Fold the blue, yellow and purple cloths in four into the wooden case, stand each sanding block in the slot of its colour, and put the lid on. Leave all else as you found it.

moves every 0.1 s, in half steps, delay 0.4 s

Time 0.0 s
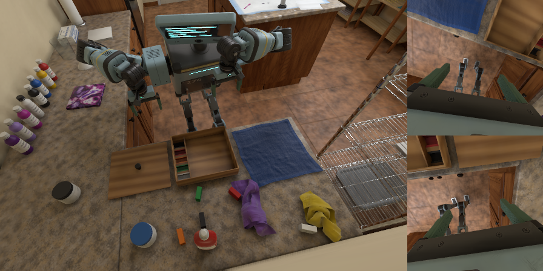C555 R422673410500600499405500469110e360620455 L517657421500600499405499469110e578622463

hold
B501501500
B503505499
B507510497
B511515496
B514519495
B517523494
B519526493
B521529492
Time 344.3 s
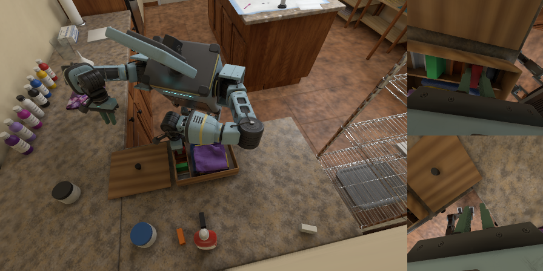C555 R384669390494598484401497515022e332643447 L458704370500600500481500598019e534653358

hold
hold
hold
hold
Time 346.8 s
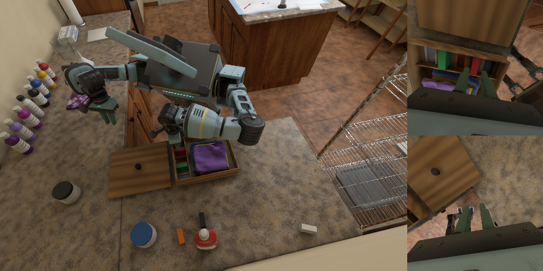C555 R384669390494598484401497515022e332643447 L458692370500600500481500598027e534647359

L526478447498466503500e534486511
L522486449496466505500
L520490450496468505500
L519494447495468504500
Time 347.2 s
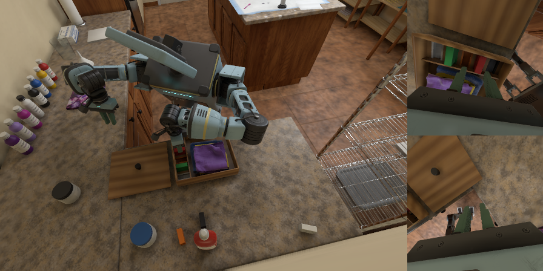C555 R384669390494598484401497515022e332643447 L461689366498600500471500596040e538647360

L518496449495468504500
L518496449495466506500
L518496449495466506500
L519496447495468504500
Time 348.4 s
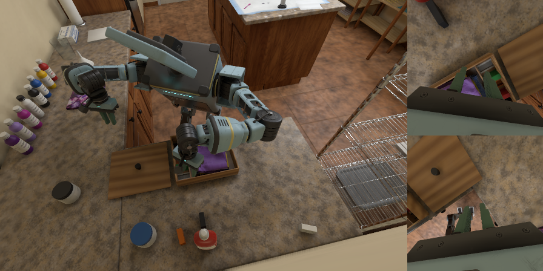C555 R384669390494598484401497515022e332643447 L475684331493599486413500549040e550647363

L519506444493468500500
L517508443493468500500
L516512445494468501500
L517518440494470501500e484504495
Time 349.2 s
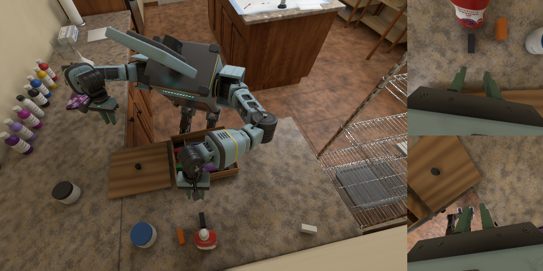C555 R384669390494598484401497515022e332643447 L483688306501597476400501500040e546648361

L504512481e488508496
hold
L500500500
hold
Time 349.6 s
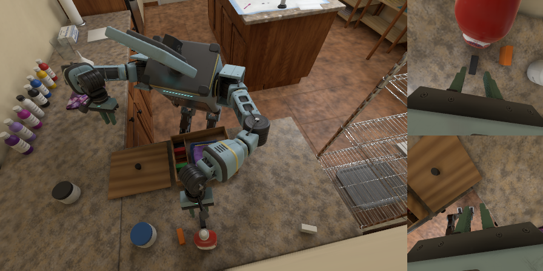C555 R384669390494598484401497515022e332643447 L487694292504596474401500484040e539650359

L500502500
L500508500
L502516501
L502526501500498500500
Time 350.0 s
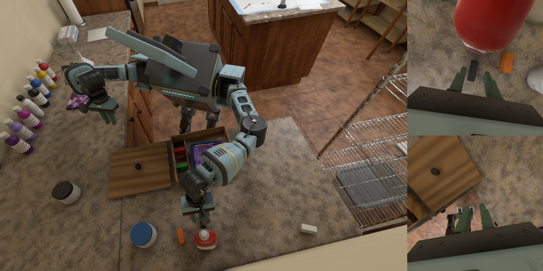C555 R384669390494598484401497515022e332643447 L487695290505596473402501483040e538651359

L502532501
L503534500
L504534501
L503528502499500502500
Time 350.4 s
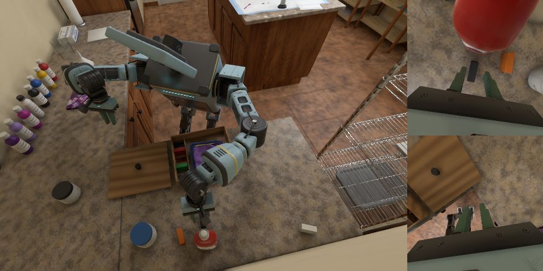C555 R384669390494598484401497515022e332643447 L487697290505596473402500483040e538652359

L502520501
L500510500
hold
hold
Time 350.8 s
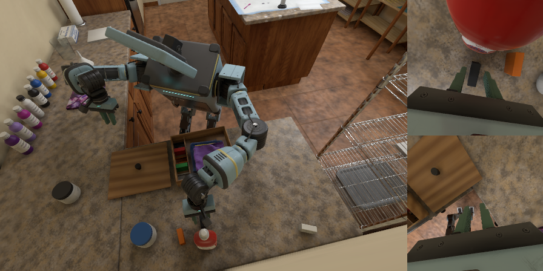C555 R384669390494598484401497515022e332643447 L488704290506596473402501482040e540656358

L500500500500498500496
hold
L500500500500500500496
hold
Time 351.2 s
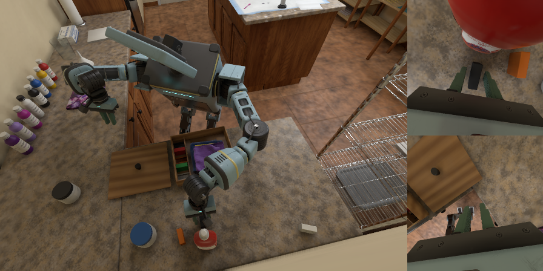C555 R384669390494598484401497515022e332643447 L488707290505596472402500482040e541657358

L500500500500500500496
hold
L500500500500500500496
hold
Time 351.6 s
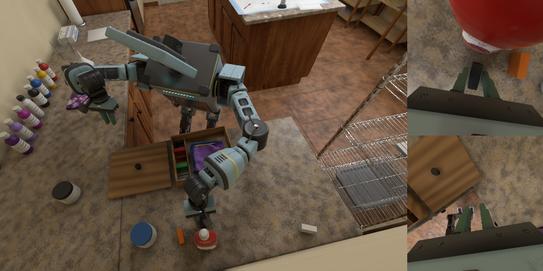C555 R384669390494598484401497515022e332643447 L488707290505596472402500481032e541657358

L500500500500500500496
hold
L500500500500500500496
hold
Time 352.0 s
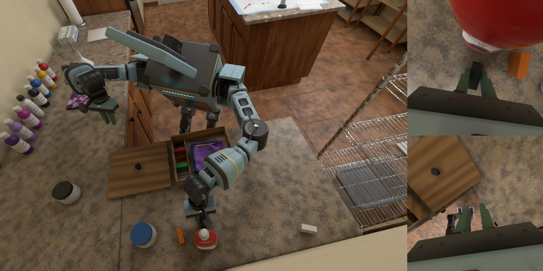C555 R384669390494598484401497515022e332643447 L488707290505596472402500481024e541657358

L500500500500500500496
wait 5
L499482504
L497460510503502500500
L495440524503506500500e505468506
L493430540500510500500e516460509
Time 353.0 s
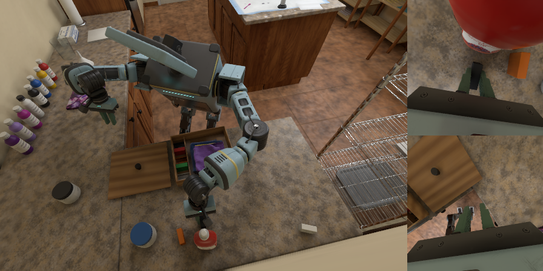C555 R384669390494598484401497515022e332643447 L488707290505596472402500481019e541657358

L492428551500512500500e523464512
L490436557500514500500e523470512
L486454559501522498500e523478512
L484470558501532498500e526486512
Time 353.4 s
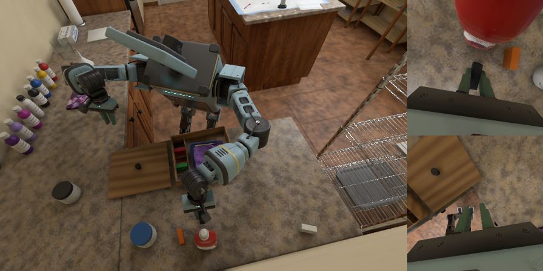C555 R384669390494599484401497515022e332643447 L487697294504596473401500484019e541653359

L483482560502536501500
L484490563502536501500
L481492566502536501500
L481490566500534500500
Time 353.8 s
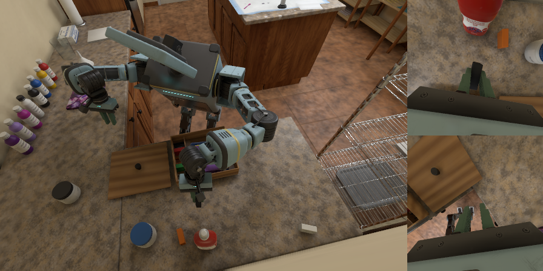C555 R384669390494598484401497515022e332643447 L484684308500596472400501503019e548646363

L481492566500534500500
L480496565500536500500
L481498563503536500500e511496506
L481500563503536500500e508492506
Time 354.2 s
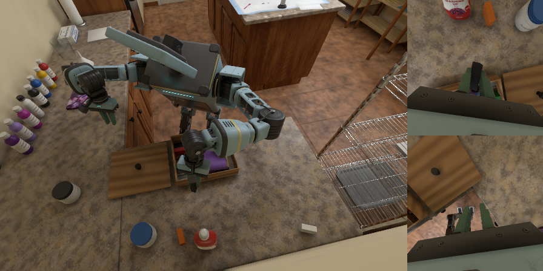C555 R384669390494598484401497515022e332643447 L480682322492596474404500530019e554646365

L480502565500536500500
L480502565500536500500
L478502563502536501500
L478502563502536501500
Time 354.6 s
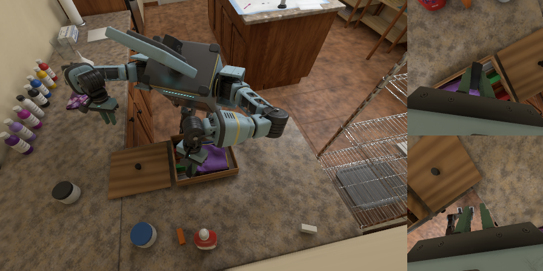C555 R384669390494598484401497515022e332643447 L476681334486596477414500552019e556646366

L481504563501534498500
L480504565500534500500
L476506567502536501500
L473508567502536501500e482496494
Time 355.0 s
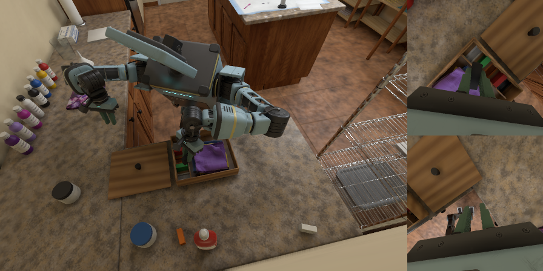C555 R384669390494598484401497515022e332643447 L471682349480596481432500573019e557646366

L471514573501534498500e474494491
L467520578500534500500e467498488
L468532571502530501500e465506487
L473542557502524501500
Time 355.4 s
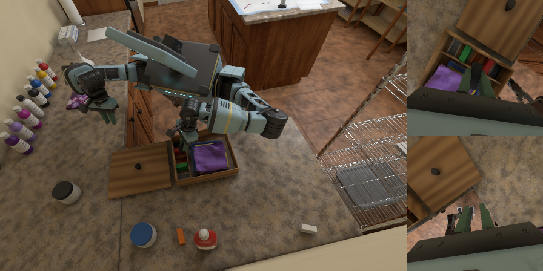C555 R384669390494598484401497515022e332643447 L466683363475596488454500589019e555646365

L485544534500514500500
L496540512
L499526502
hold
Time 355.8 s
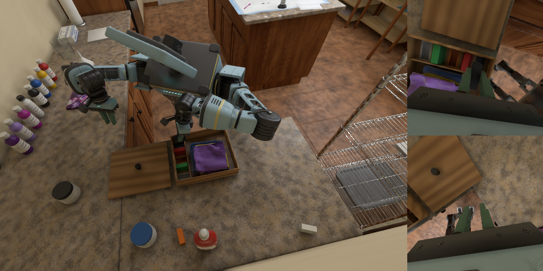C555 R384669390494598484401497515022e332643447 L459688379473596494477500597019e548646363

hold
hold
L498500499
L495500496
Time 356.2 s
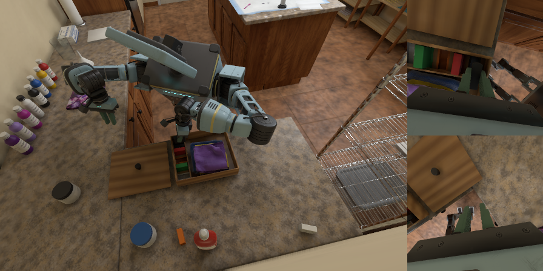C555 R384669390494598484401497515022e332643447 L458696382473596495481500598019e545649361

L492500494
L489500494
L491502496
L494506498
L498510499
L500512500
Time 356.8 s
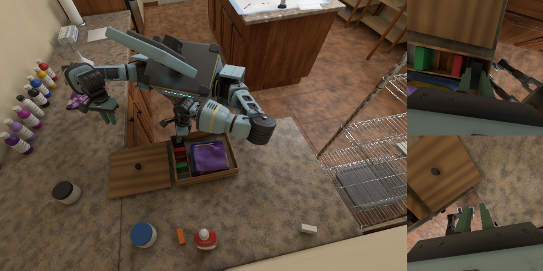C555 R384669390494598484401497515022e332643447 L457696381473596495481500598019e544649361

L502510501
L502510501
L500512500
L500512500
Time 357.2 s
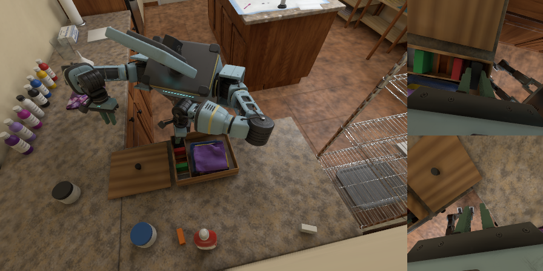C555 R384669390494598484401497515022e332643447 L455697381473596495481500598019e543650360

L500510500
L500510500
L500510500
L500510500
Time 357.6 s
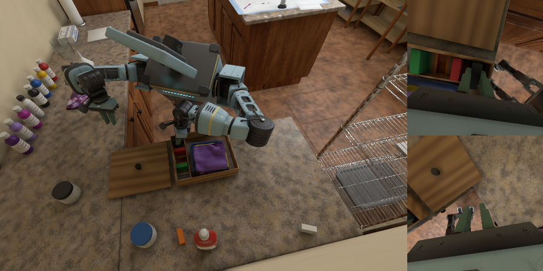C555 R384669390494598484401497515022e332643447 L455699381473596495481500598019e543652360

L500512500
L500512500
L500510500
L500510500
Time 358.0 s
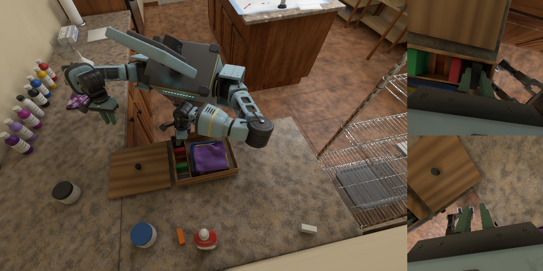C555 R384669390494598484401497515022e332643447 L455702381473596495481500598019e543653360

L500510500
L500510500
hold
L500500500
